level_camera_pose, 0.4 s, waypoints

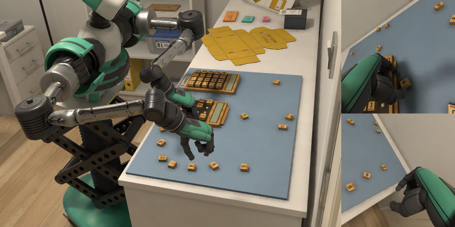R 15 692 849, 1 100 0, 97 -1 26, 15, tips 14 26 125, 15 68 125, 7 44 74, -10 40 66, -21 39 59. L -16 797 1156, 0 100 0, -100 0 1, 16, tips 15 -24 124, 15 -68 125, 6 -43 74, -10 -40 66, -21 -39 59. Base. Camera 844, -5 55 84, 100 9 0
R504673462501600500597499526015t500500500i500500500m500500500r500500500l500500500 L496699539500600500400500501016t500500500i500500500m500500500r500500500l500500500 B500500500

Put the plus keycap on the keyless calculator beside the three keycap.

Rt500501500i500501500r500500499 L496705539500600500400500501017t500500501m500500499
